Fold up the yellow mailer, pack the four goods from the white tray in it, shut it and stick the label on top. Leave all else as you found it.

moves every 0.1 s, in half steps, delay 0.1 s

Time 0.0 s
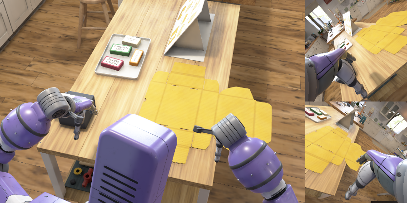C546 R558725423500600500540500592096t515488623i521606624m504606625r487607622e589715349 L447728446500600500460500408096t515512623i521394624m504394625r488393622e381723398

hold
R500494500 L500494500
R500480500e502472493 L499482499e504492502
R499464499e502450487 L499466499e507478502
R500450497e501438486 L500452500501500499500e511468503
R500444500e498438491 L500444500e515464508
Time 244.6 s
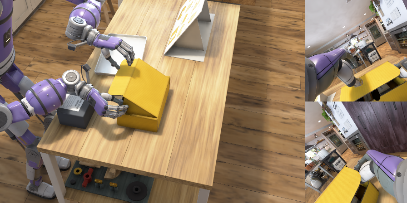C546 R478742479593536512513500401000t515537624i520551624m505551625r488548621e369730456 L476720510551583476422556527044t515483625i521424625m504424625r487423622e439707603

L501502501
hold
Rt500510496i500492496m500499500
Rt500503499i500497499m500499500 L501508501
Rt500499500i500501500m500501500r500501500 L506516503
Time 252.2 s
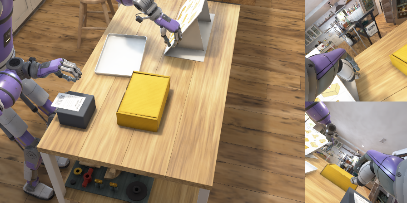C546 R429734511579561493561421495024t515527624i521566625m504567625r488567621e356722442 L525736564513599495406514530005t515463624i521443625m504443625r487443622e440687625

B461479451
B457477446
B462479453
B475486468
B490494486
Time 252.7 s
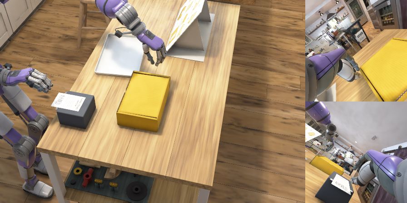C546 R401734494577561481559421485024t515527624i521566625m504567625r488567621e319722438 L504735531513599493412515545005t515463624i521443625m504443625r487443622e431687605

hold
hold
hold
hold
hold
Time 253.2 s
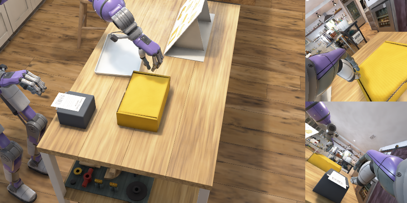C546 R398734492576561479559421484024t515527624i521566625m504567625r488567621e314722438 L503735527512599493413514547005t515463624i521443625m504443625r487443622e430687603

hold
R503506503
R504530516501500504500
R509558530502498509500
R517568533
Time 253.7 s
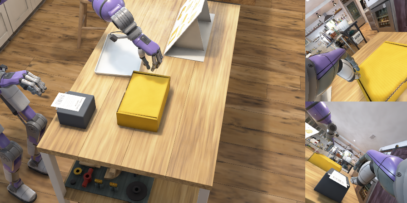C546 R398737494576562479560422483024t515527624i521566625m504567625r488567621e314723439 L502735527512599493413514547005t515463624i521443625m504443625r487443622e430687603

R526560525e524520527
R535542509499500499500
R543524496497498494500
R540510491
R533502492500500497500
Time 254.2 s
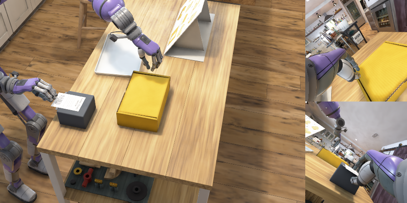C546 R406750498576562480560422484024t515527624i521566625m504567625r488567621e320728445 L502735527512599493413514547005t515463624i521443625m504443625r487443622e430687603

R519498494
hold
hold
hold
hold
hold
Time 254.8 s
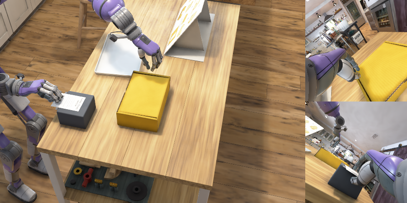C546 R410750497576561480559421484024t515527624i521566625m504567625r488567621e322728445 L502735527512599493413514547005t515463624i521443625m504443625r487443622e430687603

R501500501
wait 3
Rt500505500i500496500m500495500r500496500
hold
Rt500505500i500495500m500495500r500496500
Rt500505500i500495500m500495500r500496500
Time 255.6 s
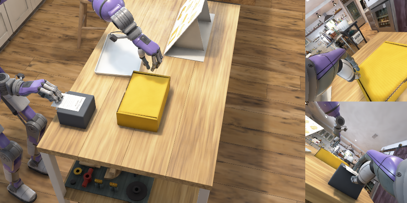C546 R411750497576561480559421484016t515531624i521563625m504563625r488564621e322728445 L502735527512599493413514547005t515463624i521443625m504443625r487443622e430687603

Rt500504500i500495500m500495500r500496500
Rt500504500i500495500m500495500r500496500
Rt500505500i500495500m500495500r500496500
Rt500505500i500495500m500495500r500496500
Rt500506500i500499500m500500499r500496500
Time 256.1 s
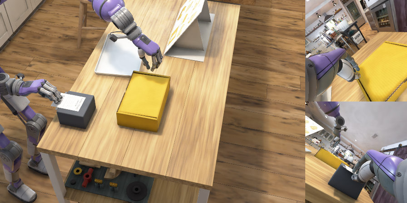C546 R410750497576561480559421484005t515536625i521556626m504557626r488558621e322728445 L502735527512599493413514547005t515463624i521443625m504443625r487443622e430687603

Rt500504499i500497499m500498499r500493500
Rt501508497i499495498m500496498
Rt501508496i499493497
Rt501511496i499492497m500495498r500499499
R500504500i500493498m500495498r500498499
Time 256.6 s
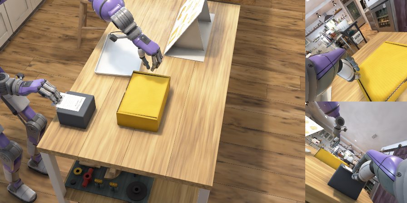C546 R411749497577561479559421485001t515539624i521555625m504556626r488552622e322728445 L502735527512599493413514547005t515463624i521443625m504443625r487443622e430687603

Rt501510497i500493498
Rt501510497i500492497m500494498
Ri499491497
hold
R497498500
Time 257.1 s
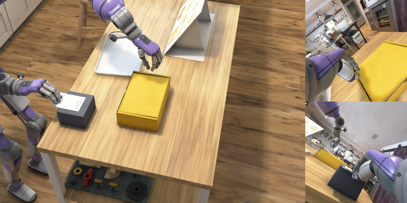C546 R411749497577561479559420485000t515540624i521554626m504555626r487552622e322728445 L502735527512599493413514547005t515463624i521443625m504443625r487443622e430687603

R493484501
R489462502
R481440506e501494489
R486424505e508494490
R497416506e514496495
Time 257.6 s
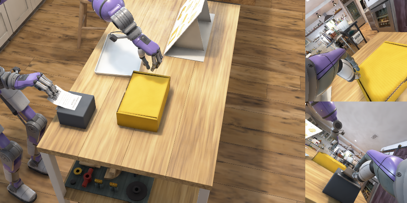C546 R408740498576562480560421484000t515541624i521552625m504553625r488551621e322727444 L502735527512599493413514547005t515463624i521443625m504443625r487443622e430687603

R532430509500500497500e536502507
R582460512499500493500e567506520
R620482513498500491500e585504528
R631496513499498493500e588498531
R633502512499498493500e586492532
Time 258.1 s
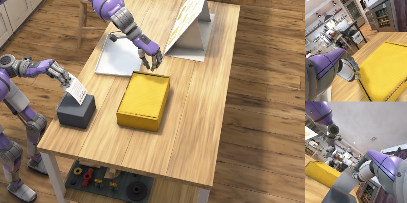C546 R426727501579558479556419485000t515541624i521552625m504553625r488551621e335728447 L502735527513599493413514547005t515463624i521443625m504443625r487443622e430687603

R634504513498498491500e586488538
R635502512498498491500e584484542
R635504512499498493500e584480548
R638504512499498493500e584474553
R638502512499498493500e584466562
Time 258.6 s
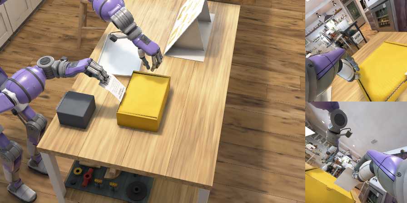C546 R462728504583552479551415487000t515541624i521552625m504553625r488551621e357724458 L502735527512599493413514547005t515463624i521443625m504443625r487443622e430687603

R630508512499498493500e579462569
R617516512499498493500e577452570
R583518508499498496500t499508497e561454555
R541508503e533472527
hold
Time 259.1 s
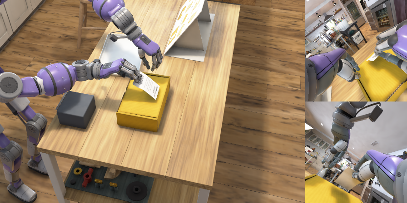C546 R490730506586547479546412489000t515541624i521552625m504553625r488551621e377714475 L502735527513599493413515547005t515463624i521443625m504443625r487443622e430687603

hold
hold
R500514500e503496500
R497526500501500501500e506492500
R493530501503500506500
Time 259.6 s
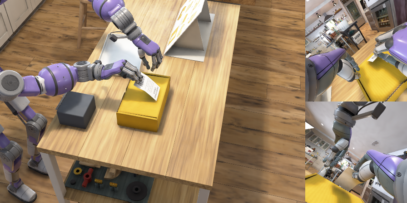C546 R490732507586547480546412489000t515541624i521552625m504553625r488551621e379712475 L502735527512599493413514547005t515463624i521443625m504443625r487443622e430687603

R489528502502500511500 L500500494
R484530504502500514500 L504506466503504503500
R484528504502500514500 L511512435505510506500
R486526502505500514500 L515516419508512506500
R490526501505500514500 L514516417508512506500
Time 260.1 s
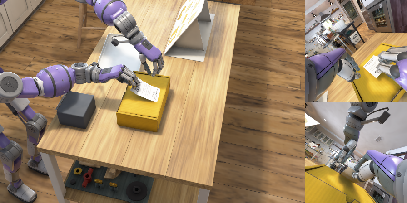C546 R487740507580556481555417487000t515541624i521552625m504553625r488551621e377714475 L504737518509599495415511551005t515463624i521443625m504443625r487443622e432688596

R491524502504500513500e500498497 L508518425508510506500
R494522503501500513500e504494496 L503522432508510506500
R497514500e504494496 L492532456
R499506501 L481538482501502501500
L483536502
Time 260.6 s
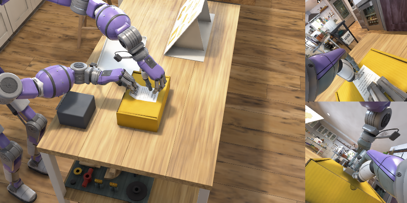C546 R485745508575564482562423485000t515541624i521552625m504553625r488551621e377714474 L504744502504600500418503558005t515463624i521443625m504443625r487443622e435688574

L490528504
R500500500 L496526501
L499528501
L499528501
hold
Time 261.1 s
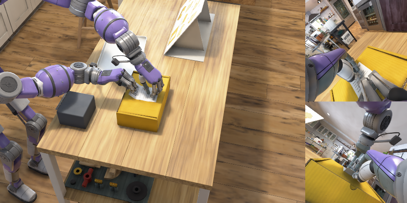C546 R485745508575564482562423485000t515541624i521552625m504553625r488551621e377713474 L502747502505600499419504558005t514463624i521443625m504443625r487443622e434691575

L500528503
Lt502501501
Rt500506498i500494498m501498499 Lt503501501
R503496500t500502499i500498499m500499499
R504494499t500499500i500501500m500501500r500501500
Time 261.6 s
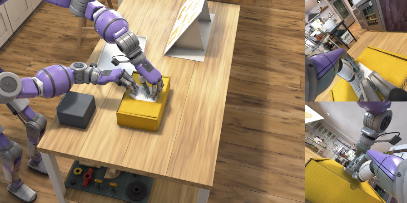C546 R485745508575564482562423486000t515541624i521552625m504553625r488551621e377714474 L502747502504600500419504558005t514463624i521443625m504443625r487443622e434691574

R506492500t500499500i500502500r500502500 Lt504501501
R506492500t500499500i500503500m500503500r500503500
R504494499t500498499i500503500m500503500r500503500
R503494500t500496499i500506500m500506500r500506500
R497494500t500496499r500506500 Lt504501501
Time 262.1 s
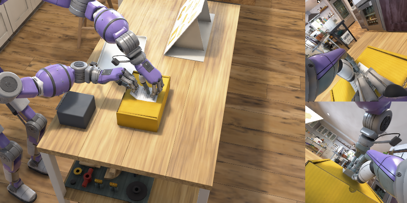C546 R485744508575564482562423485005t515535624i521555625m504556625r488554621e378713474 L502747502504600500419504558005t514463624i521443625m504443625r487443622e434691574

R491490502r500505501
R484488504t500500499
R478484506 Lt504501501
R473484509t500504499 Lt503501500
R473484511
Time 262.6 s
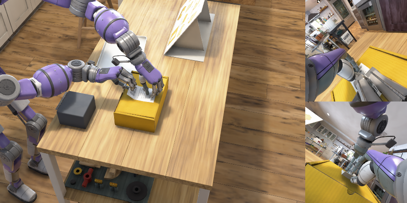C546 R482742507575564482562423485018t515527625i521560625m504560625r488560622e376714471 L502747502504600499419504558008t518466625i521443625m504443625r487443622e434691574

R478486512t500508499 Lt499497499
Rt500509498 Lt497493499
Rt500509498 Lt496491498
Rt501509497 Lt495490498
Rt501509497 Lt494489497
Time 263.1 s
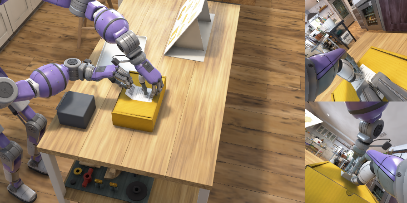C546 R480741508575564482562423485015t514529625i521560625m504560625r488560622e375715469 L501747502503600499419503558011t520469626i521443625m504443625r487443622e434691574

R493496507t501509497 Lt494489497
R487500504501500501500t500501500 Lt494491497
R487504501t500497501
R486502499t500496502 Lt494492498
R483500502
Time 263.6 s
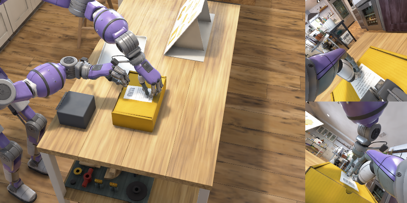C546 R476740510575564482562423485010t515535623i521560625m504560625r488560622e373716468 L501747502504600499419503558003t516462624i521444625m504444625r487443622e433691574

R481498503e494502487 Lt496496499
R489500502
Lt497499500i501498501
Lt497500500m500498501
Lt498501501
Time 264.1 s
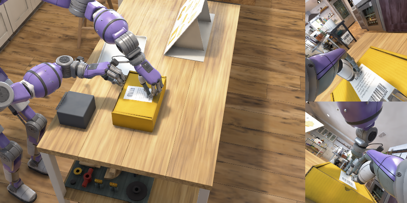C546 R472739510575564482562423485011t515533625i521560625m504560625r488560622e372717466 L501748502504600499419504558000t514459623i521445625m504444625r487443622e434691574

Lt498502501i500497502
Lt498503501i500496502
R506504500 Lt498504501
R507504499 Lt498505501
R507504499 Lt498505501i500494502
Lt498506501m499498501
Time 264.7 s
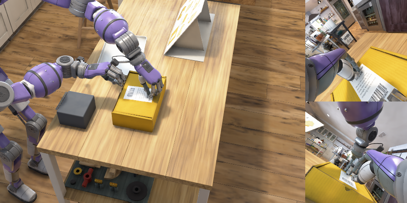C546 R473739510575564482562423485011t515533625i521560625m504560625r488560622e372717466 L501747502505600499419504558000t514459624i521446625m504443625r487443622e434691575

Lt499506501i500493501
Lt499507502i500492502
R496496496 L498524504t499507502i500491502m500498501
R474478483 L486518491t499508502
R455462463 L470512479503502500500t499509502i500492502
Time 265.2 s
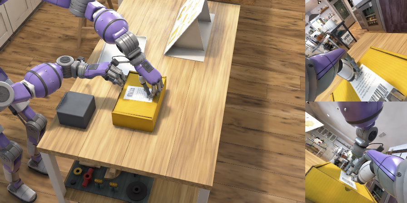C546 R472739510575564482562423485011t515533625i521560625m504560625r488560622e372717465 L501747501505600499419505558001t514460623i521445625m504443625r487443622e434692575

R453464434e464490425 L451512482t501509502e498504515
R459472413e459482416 L442514496
R465478402500502500500e453476416 L437514508t502501500i501499500m500501499
R468480399e447474421 L436516515i501502499
R471482400e445472425 L441514521t502499501i501505499
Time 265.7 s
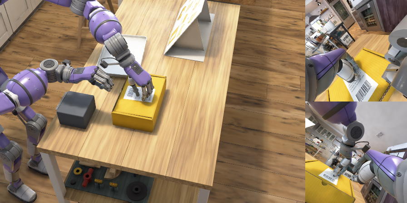C546 R461731492575564482562423485011t515533625i521560625m504560625r488560622e361714446 L490747499506600499419505559013t514467625i521435627m504442626r487443622e433693580

R473484411e448472437 L452514530t501498500i500506499
R484490447 L477514546t501494498i499508497m500502499
L505512550t501491497i499510497m500503499
L532510538t500494498i499507498
L550506516t499497499
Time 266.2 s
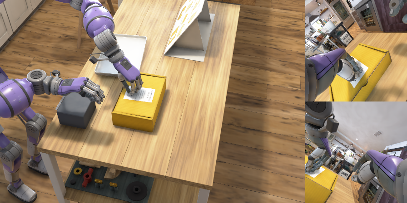C546 R456727475575564482562423485011t515533625i521560625m504560625r488560622e351708434 L482748507505600499419505559000t517457622i521445624m504444624r487443622e431693592

R501504499 L558506498t499499499
L561506490501500501500t500499500i500500501
L561506490t499500500m500499500
L554506491t500500501i500498501m500499501
L534508496t499500500
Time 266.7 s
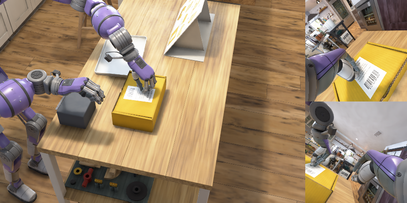C546 R456727475575564482562423485011t515533625i521560625m504560625r488560622e352708434 L496748508504600500419503559000t516459623i520448624m504445624r487443622e433691584

Lt500501500
Li500498500m500499500
Lt499501500
hold
Lt499499500
R500500500 Lt499497500i500501500m500501500
R499500499 Lt499496499
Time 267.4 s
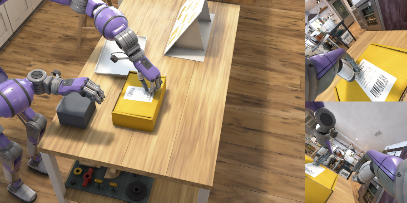C546 R456727475575564482562423485011t515533625i521560625m504560625r488560622e352708434 L500748507504600500419504559002t516461623i520445624m504444625r487443622e433691580

hold
Lt499503501i501497501m500499501
Lt499505501
Rt500499500i500501500m500501500r500501500 Lt499507502i501495502m500497501r500499500
Rt500493500i500507500m500507500r500507500 L498492504t498514501i500489501m501490500r500493500
Rt500488500i500512500m500512500r500509500 L497470508t498521501i500482500m501484500r500488500
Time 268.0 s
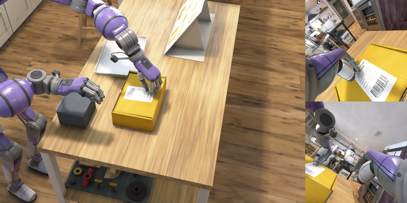C546 R456727475575564482562423485012t515533625i521560625m504560625r488560622e351708434 L500748507504600500419504559000t516460623i521445625m504444625r487443622e433691580

Rt500487500i500513500m500513500r500510500 L486452529496496493500t499521500i500479499m500482500r500484500
Rr500509500 L466450561489492485500t501511500i500488500m500489500r500490500
L449460587485490481500t501503500i500496500r500494500e468492634
L443464595484490479500t501499500i500501500
L440466601485488478500
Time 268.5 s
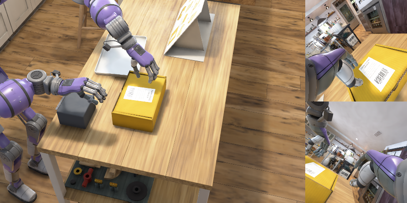C546 R456727475575564482562423485041t515519625i521575625m504575625r488574622e351708434 L495738518514599494417514554044t515483624i521423625m504424625r487426622e431689599

L439468599485488478500t500499500i500501500
L440470598483490478500
L440470598483490478500
L457478569489492485500
L479490530
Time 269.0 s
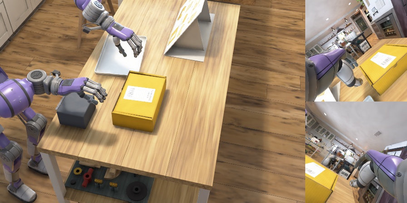C546 R456727475575564482562423485041t515519625i521575625m504575625r488575622e351708434 L480728543535592483418539542042t515482624i521425625m504424625r487425622e413682631

hold
L501502499500500500500
hold
hold
hold
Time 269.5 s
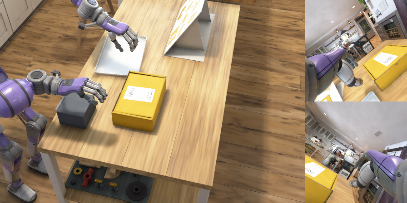C546 R456727475575564482562423485041t515519625i521575625m504575625r488575622e351708434 L477727547538591482419542540042t515482624i521425625m504424625r487425622e410680634

L500500500
hold
L501498501
hold
hold
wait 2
